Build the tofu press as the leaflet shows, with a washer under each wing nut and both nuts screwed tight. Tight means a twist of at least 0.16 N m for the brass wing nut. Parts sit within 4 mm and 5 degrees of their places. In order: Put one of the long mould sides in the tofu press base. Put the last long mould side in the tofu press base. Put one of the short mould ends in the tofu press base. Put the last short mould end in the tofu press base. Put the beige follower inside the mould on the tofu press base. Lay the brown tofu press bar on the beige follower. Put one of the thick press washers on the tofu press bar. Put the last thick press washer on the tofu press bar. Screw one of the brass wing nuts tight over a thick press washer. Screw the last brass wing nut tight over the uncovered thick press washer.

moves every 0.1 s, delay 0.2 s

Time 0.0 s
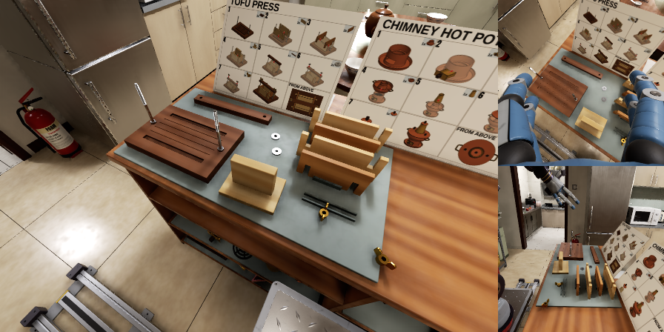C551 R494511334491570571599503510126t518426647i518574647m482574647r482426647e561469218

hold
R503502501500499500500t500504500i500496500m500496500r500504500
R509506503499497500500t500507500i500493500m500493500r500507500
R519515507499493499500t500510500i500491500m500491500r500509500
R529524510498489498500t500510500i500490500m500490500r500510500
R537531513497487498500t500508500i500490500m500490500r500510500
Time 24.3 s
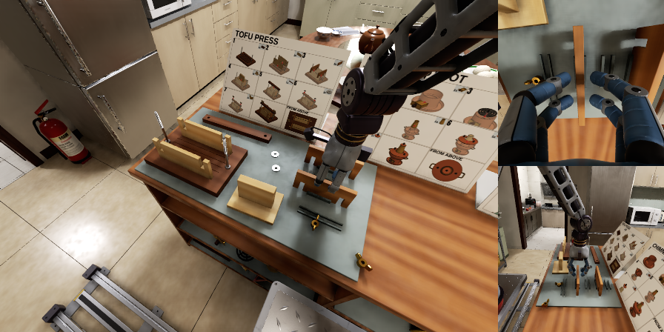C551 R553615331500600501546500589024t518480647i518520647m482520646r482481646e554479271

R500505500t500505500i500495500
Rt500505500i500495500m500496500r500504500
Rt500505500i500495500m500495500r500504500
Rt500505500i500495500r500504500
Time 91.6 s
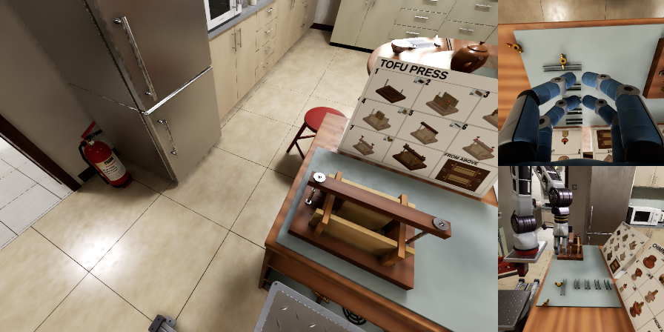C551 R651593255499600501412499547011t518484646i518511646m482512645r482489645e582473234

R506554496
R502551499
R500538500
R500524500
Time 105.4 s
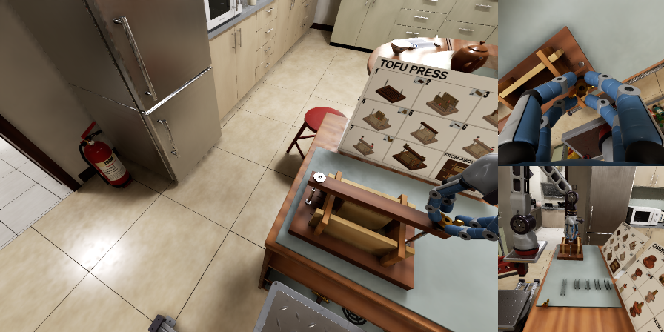C551 R596592294499600500543500410009t518487647i518513647m482513646r482487646e558469233

R500499500500551499500
R500489500500526500500
R500480500500496500500
R500484500500470500500r500501499
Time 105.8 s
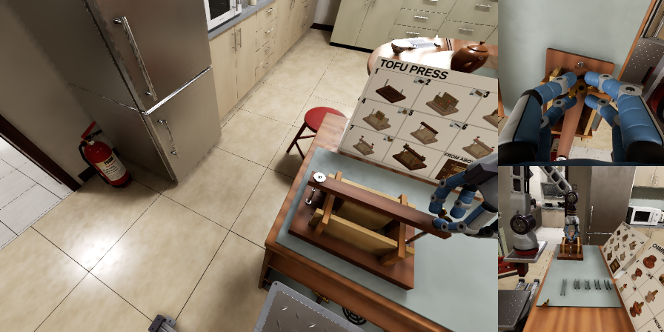C551 R596592294500600500472500404010t518487647i518513646m482513646r482486647e558469233

R500494500500455500500
R501500500500448501500
R500500499500447501500i500499500
R500500500500447501500
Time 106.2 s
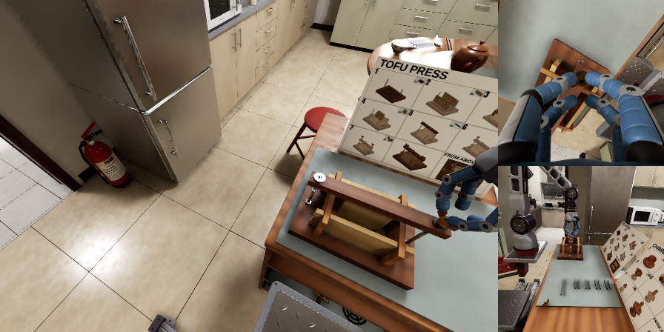C551 R596587294500600500526500404010t518487647i518514646m482513646r482487646e556469229

R500500500500447500500
R500500500500447500500
R500500500500447500500
R500500500500447501500
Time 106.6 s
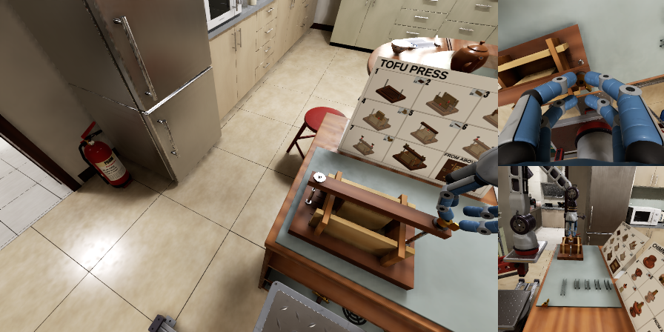C551 R596587294500600499585500448009t518487647i518513646m482513646r482487646e556469229

R500500500500447501500
R500500500500447501500
R500500500500447500500
R500500500500447500500
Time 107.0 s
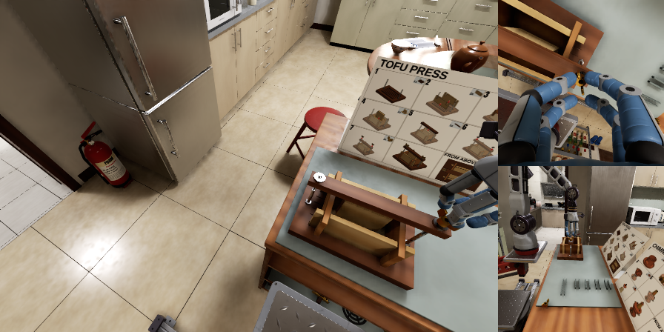C551 R596587294500600499599500511009t518487647i518513646m482513646r482487646e556469230

R500500500500447501500
R500500500500447501500
R500502500500449501500
R500511500500459501500
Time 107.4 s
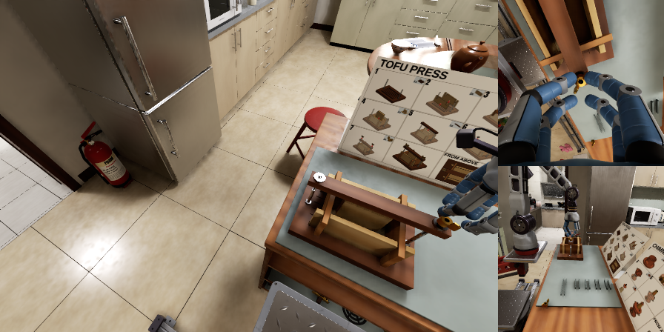C551 R596587294500600499565501576009t518487647i518513646m482513646r482487646e556469230

R500519500500473500500
R500515500501486500500
hold
hold
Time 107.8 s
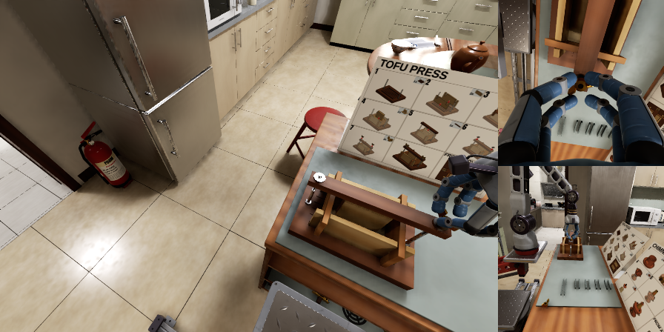C551 R596592294500600499519501598009t518487647i518513646m482513646r482487646e558469232

R500500500
R500500500500504500500
R500501500499523500500
R500500500499544500500
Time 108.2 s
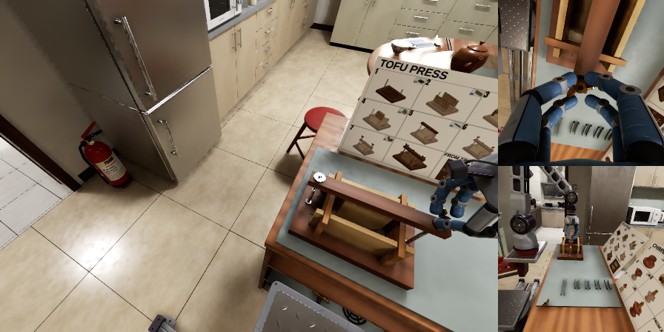C551 R596592294499600500517500599009t518487647i518513646m482513646r482487646e558469233

R500500500500556499500
R500500500500559499500i500501501
R500501500500559499500r500500501
R500500500500558500500
